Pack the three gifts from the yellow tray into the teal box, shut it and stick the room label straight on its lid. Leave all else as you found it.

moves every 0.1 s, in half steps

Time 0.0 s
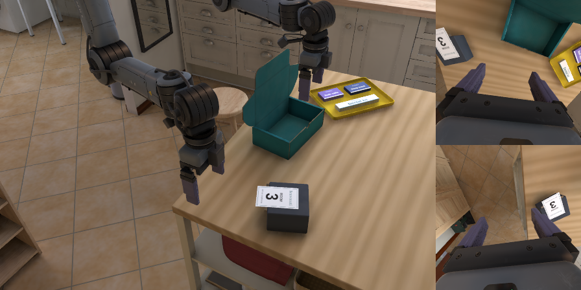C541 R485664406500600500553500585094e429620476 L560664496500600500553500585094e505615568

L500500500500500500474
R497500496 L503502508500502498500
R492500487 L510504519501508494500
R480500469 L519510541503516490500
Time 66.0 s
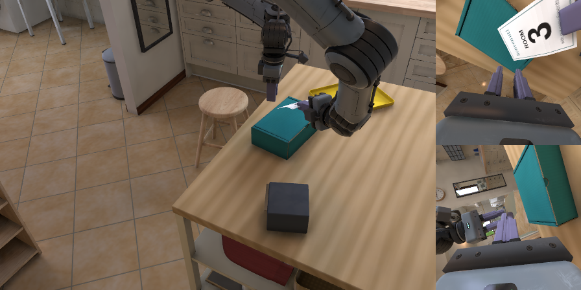C541 R556681505464535587513594468000e562588409 L536685524499600503473502404026e491614591

B509489576
B508490573
B507490569
B507491564
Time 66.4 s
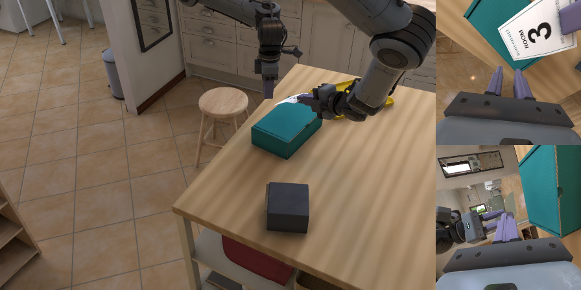C541 R556681515443534575521594473000e584588422 L533685528498600503498503400026e474614583

B506492558
B505493551
B505494544
B504495536
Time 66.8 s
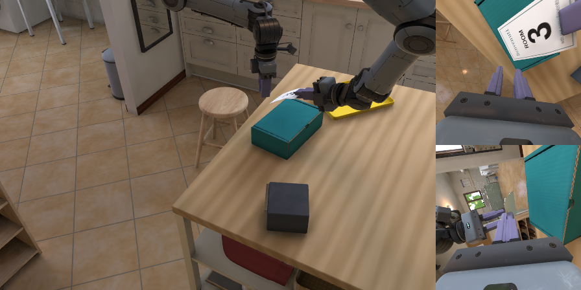C541 R555681521432535565525594476000e598588434 L530685530498600502514502401026e463614575

B503496527
B502497518
B501498510
hold
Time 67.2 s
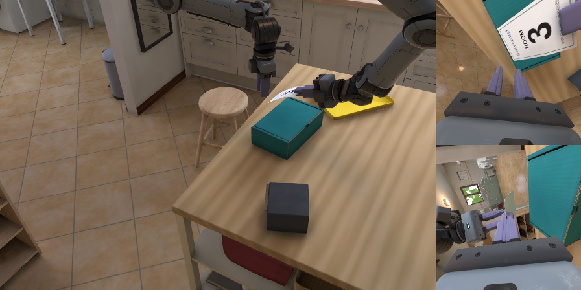C541 R555681524428535560527594478000e603588439 L529685531498600502520503402026e460614572

hold
hold
hold
R498514500 L503500496500502500500
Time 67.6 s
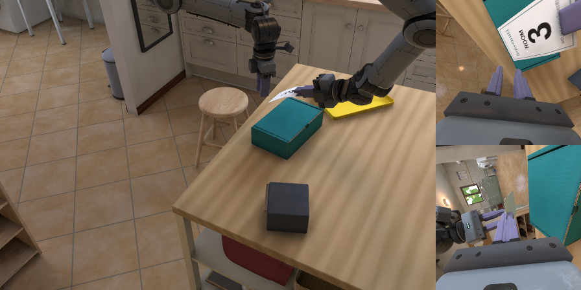C541 R555681524428535560526594478000e602588439 L529685531497600502520503402026e460614572

R498532498500502500500 L503500494500504500500
R496548497500504500500 L503500496500504500500
R496558497500504500500
R496552497
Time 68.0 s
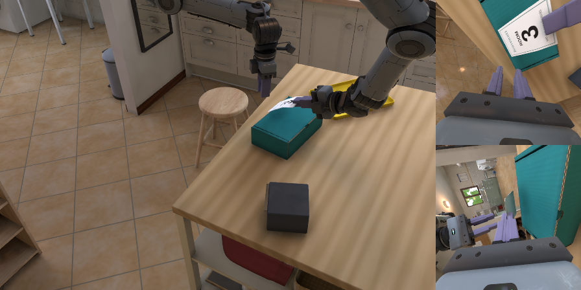C541 R554693523429534562526594477000e597595441 L530685530498600502518503402026e461614571

R500544498 L500502500
R509538495 L510512499
R511536491 L524524501
R511534489 L544546502
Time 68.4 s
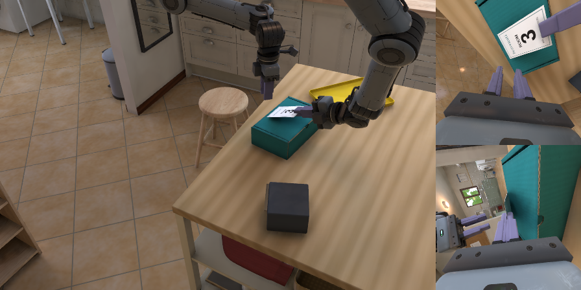C541 R556701522429534562526594477000e590601445 L533689530497600502518503402026e464615573

R509532491500500500513 L561564500
R509530495 L564568504
R504524499 L554562501
L533554498
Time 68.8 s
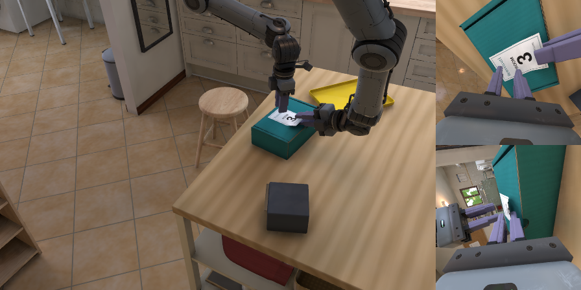C541 R557706521429534562526594478013e583606449 L546704531497600502518503402026e482617578

R498500500 L515546496
L502532498
R498498500 L500520500
L500510500
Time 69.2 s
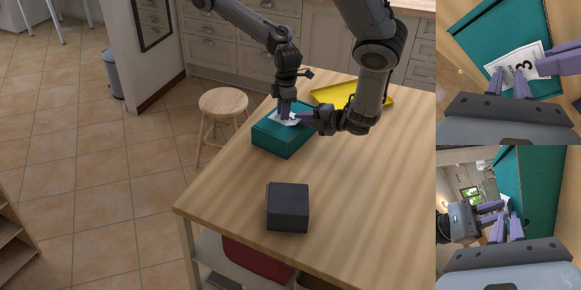C541 R557706521429534562526594477013e583606449 L547710530498600502518503402026e488617579

hold
hold
hold
R509498493
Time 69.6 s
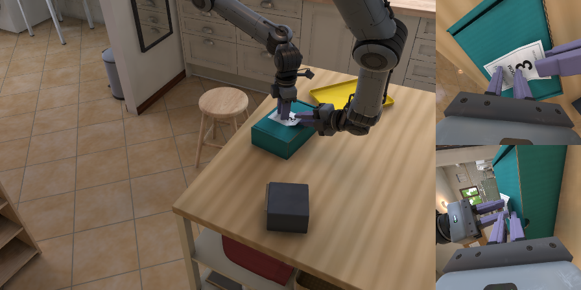C541 R557706521429534562526594477013e583606449 L547710530498600502518503402026e488617579

R516496486
R521496481
R521498481
R525496479
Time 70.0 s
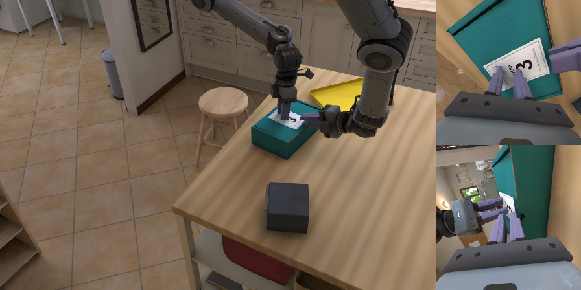C541 R561705517429534562526594477013e585605447 L547710530498600502518503402026e488617579

R532490474 L500502500
R546476460 L502492498
R557464449 L507478493
R562452446 L528480473
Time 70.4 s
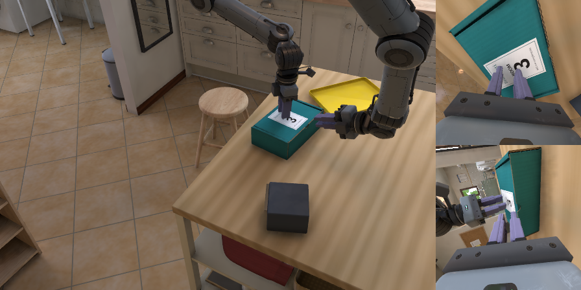C541 R572699508430535562526594477013e592600440 L548707529498600502518502402026e487617579

R555446451 L543492461e530512458
R543454463 L541504463
R525470477 L527512475
R509486491 L511518491
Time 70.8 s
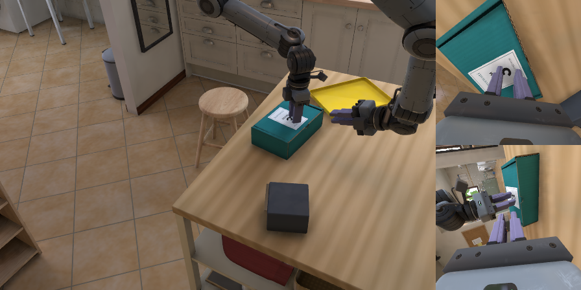C541 R580691501430535562526594477013e600591432 L555708522497600502518503402026e494619571

L503520496
L500512500
L500504500
hold
hold
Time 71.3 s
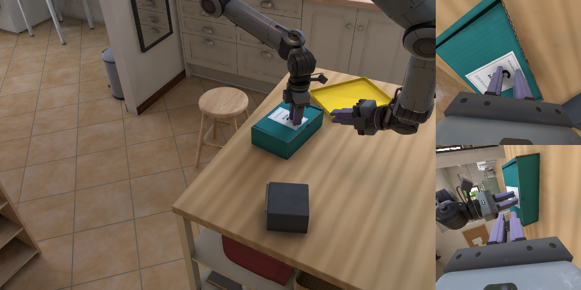C541 R580691501429534562526594477013e601590431 L556710522497600502518503402026e496619571

R504492497500500500540 L500490500
R507484493500500500540 L498472498500500500540
R511480489500500500540 L489446492500500500540
R511478489500500500540 L474426486500500500540
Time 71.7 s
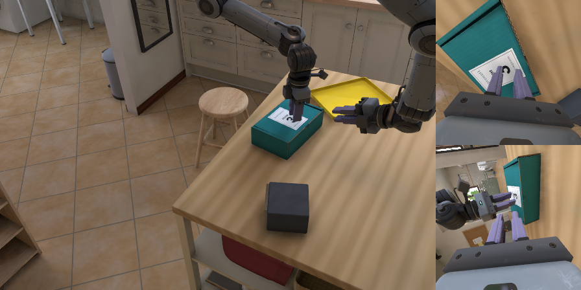C541 R582688499429534562526594477026e602588429 L555704521498600502518502402026e492620570

R511478489500500500540 L458420480500500500540
R512478487500500500540 L449422477500500500540
R511480489500500500540 L445426477502500500540
R509484491500500500532 L449432477502500500538
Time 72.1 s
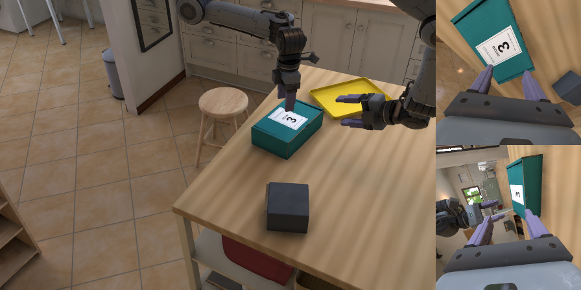C541 R584684497430535562526594477068e605583426 L546689518498600502518502402063e476620561

R504490497 L460448483
L473466490e462492479
L489482494e481496491
Le495498495
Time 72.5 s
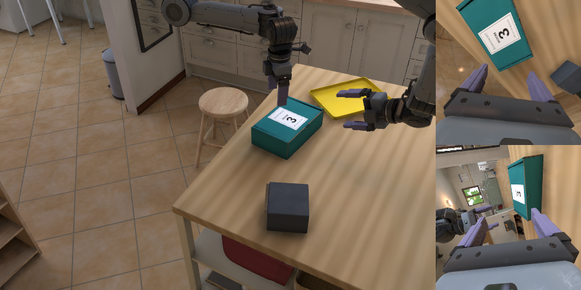C541 R585682496430534562526594477093e606582425 L538678514498600502518503402092e467619556

hold
hold
hold
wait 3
L500502500
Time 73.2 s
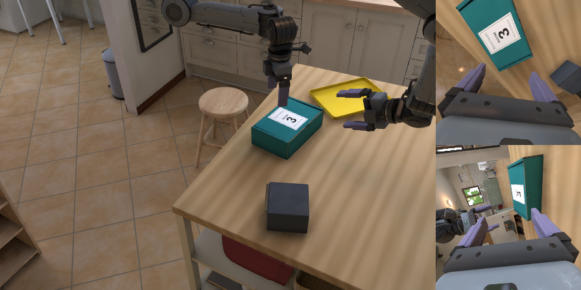C541 R585682496430534562526594477093e606582425 L538678514498600502518503402094e467619555

hold
hold
hold
hold
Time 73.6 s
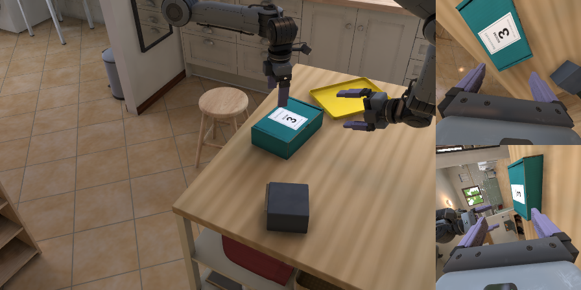C541 R585682496430534562526594477093e606582425 L538679514498600502518503402094e468619556

hold
hold
hold
hold
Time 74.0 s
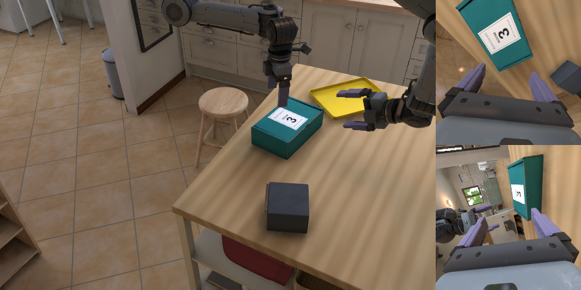C541 R585682496430534562526594477093e606582425 L538679514498600502518503402094e468619556

done
